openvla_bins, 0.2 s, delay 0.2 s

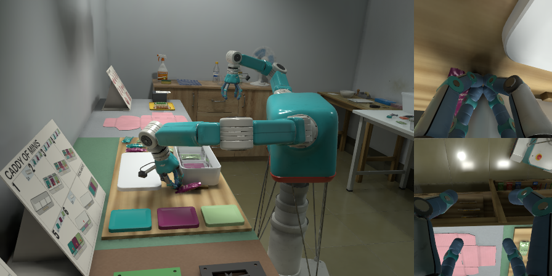R 133 -231 1883, -6 95 30, -59 21 -78, 81, tips 0 -47 123, 47 0 123, 0 47 123, -47 0 123. L -111 162 1191, 30 81 50, -94 14 32, 4, tips 0 9 124, 8 0 123, 0 -9 124, -9 0 124. Base. Camera 1323, 5 -95 -30

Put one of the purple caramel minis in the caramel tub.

128 128 128 128 128 128 164 128 128 128 128 128 128 128 128 128 128 128 128 135 130 123 126 81 116 5 128 128 128 128 128 128 128 128 128 128 128 128 128 128 128
